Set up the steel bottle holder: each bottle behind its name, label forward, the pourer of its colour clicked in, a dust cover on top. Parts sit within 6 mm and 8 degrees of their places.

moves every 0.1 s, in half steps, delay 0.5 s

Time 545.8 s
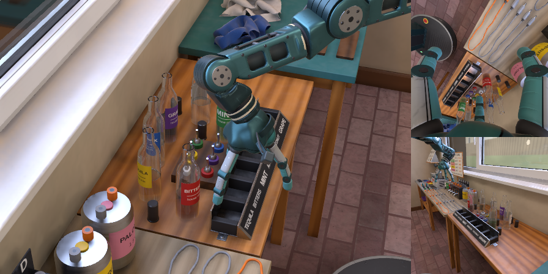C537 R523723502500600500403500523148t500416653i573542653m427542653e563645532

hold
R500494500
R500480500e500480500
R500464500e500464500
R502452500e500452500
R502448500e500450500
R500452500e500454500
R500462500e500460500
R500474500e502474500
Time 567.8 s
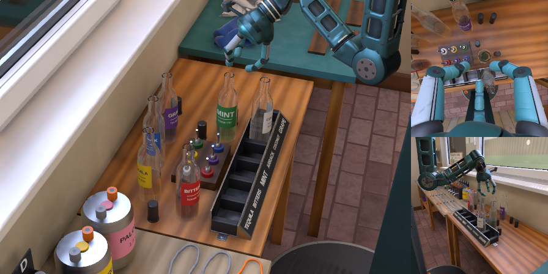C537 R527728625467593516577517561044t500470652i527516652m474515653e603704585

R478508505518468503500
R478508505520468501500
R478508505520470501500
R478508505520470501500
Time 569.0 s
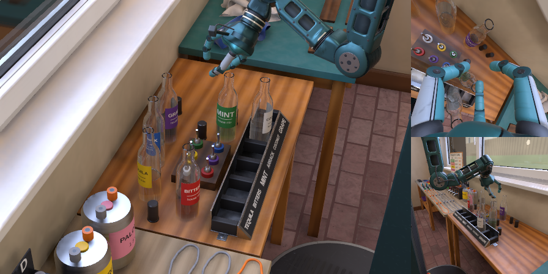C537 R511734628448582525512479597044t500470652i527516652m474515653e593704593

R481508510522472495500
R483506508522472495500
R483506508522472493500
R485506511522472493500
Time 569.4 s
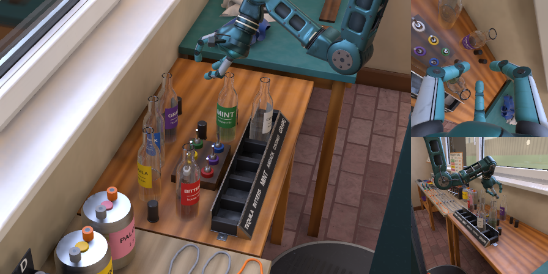C537 R507735629444579525492465593044t500470652i527516652m474515653e589704596

R485504511522472493500
R485504509523472491500
R487504509525472492500
R488504507523472491500
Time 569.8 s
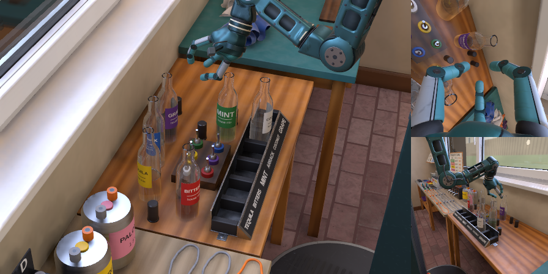C537 R503737631442577526471450582044t500470652i527516652m474515653e585703598

R488502507523472491500
R490500508523472491500
R490500508521472489500
R490500508521472489500
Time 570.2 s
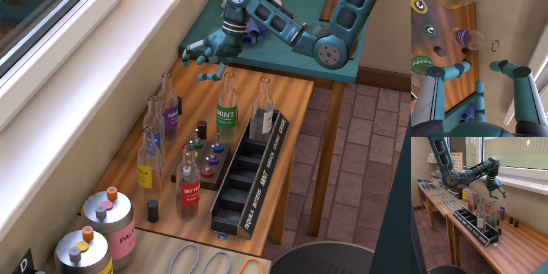C537 R499738634440576527452440564044t500470652i527516652m474515653e581702599

R490498506521472489500
R490496506521472489500
R491498504520472487500
R493496504520472487500
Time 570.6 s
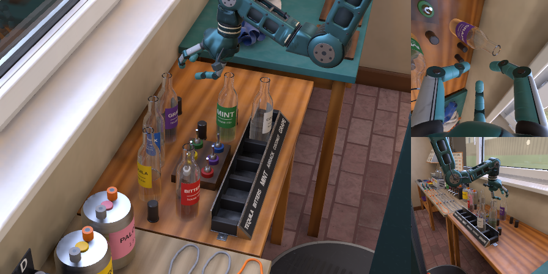C537 R497739635439575526436434540044t500470652i527516652m474515653e577701600

R493494504520472487500
R494494500518472486500
R492494500518472486500
R492492500518472486500
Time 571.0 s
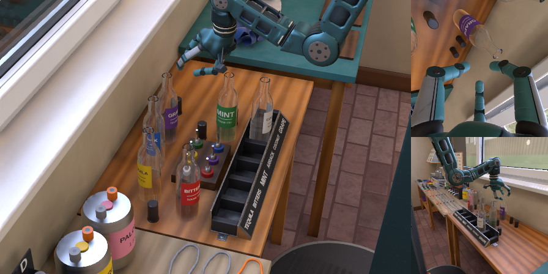C537 R495738637440576525424436514044t500470652i527516652m474515653e574700600

R492490498517472484500
R493492496515470483500
R493492494515470483500
R493490496515470483500
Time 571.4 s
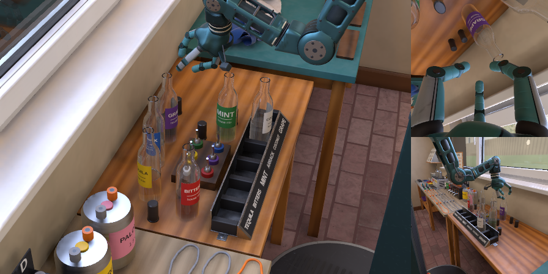C537 R493737637443579524418444488044t500470652i527516652m474515653e571699600

R493490494513470483500
R491492494511470482500
R491492494509470482500
R491494494509470480500
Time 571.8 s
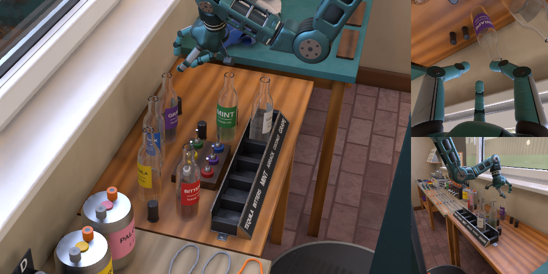C537 R492735636449583521418460460044t500470652i527516652m474515653e567698599

R489494493509470480500
R487496493507470481500
R487498493505470481500
R487500493503470480500
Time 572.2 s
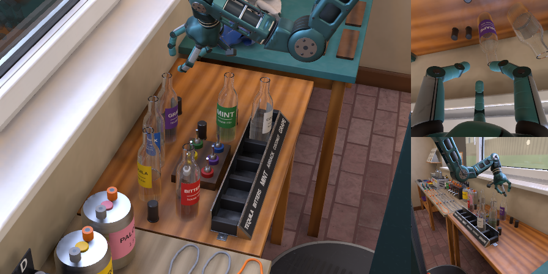C537 R490733635456588517425475439044t500470652i527516652m474515653e563696599

R487502495503470480500
R487504495501470480500
R485506494501470480500
R484508496499468479500
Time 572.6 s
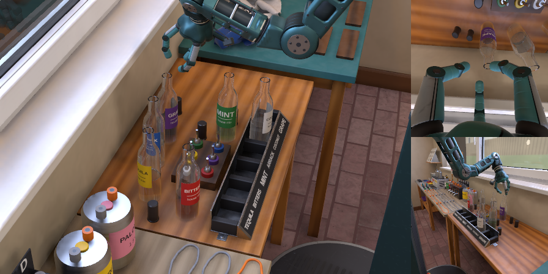C537 R488733633467594513439489422044t500470652i527516652m474515653e558694599

R483510496497468481500
R483512496497470481500
R483512496497472481500
R486510497496478484500
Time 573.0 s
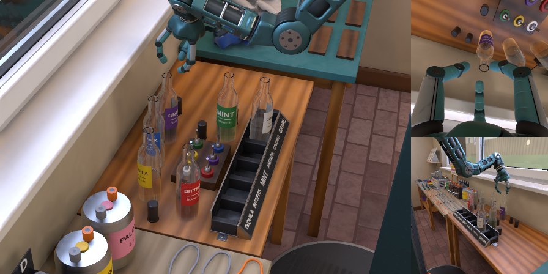C537 R486734632478597508455497411044t500470652i527516652m474515653e553691599

R490508498497484489500
R494504500497490495500
R498502500
hold
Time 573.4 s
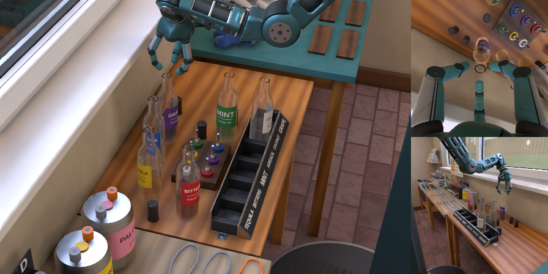C537 R482736631493600503477501403044t500470652i527516652m474515653e546686600

hold
hold
hold
hold
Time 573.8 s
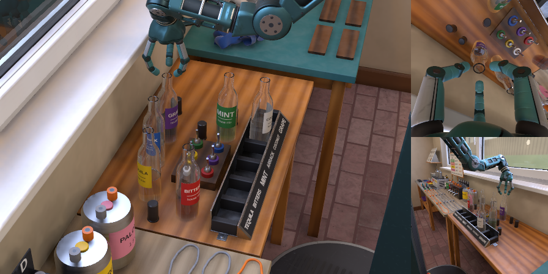C537 R481738631500600500488500401044t500470652i527516652m474515653e543683601

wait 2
R500500500500488500500t500504501i497498501m505497500
R500500500500476500500
R500500500500474500500t500504500i496498500m505497500
R500502500500476500500t500506500i495497500m505497500
R500518502500484500500t500506500i495497500m505497500
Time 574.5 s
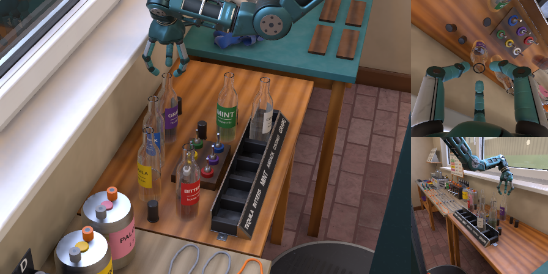C537 R481738631500600500488500401044t500470652i527516652m474515653e543684601

R499536504t500505500i495497500m505497500
R500542502t500506500i495497500m505497500
R500538500t500506500i495497500m501499500
R502524500t500505498i493496497m508496496
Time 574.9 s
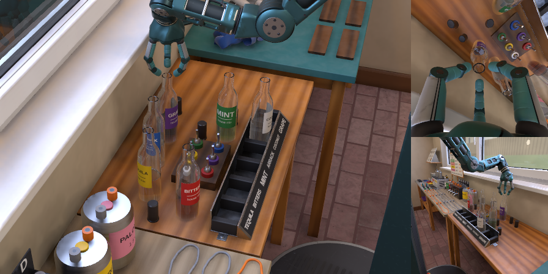C537 R480738631500600500506500400034t500475653i523513653m479512653e546686600

R502510500t500515492i480489488m522488487
Rt500524485i469482477m533481476
R500504500t500527483i467481474m535480472
Rm535480473
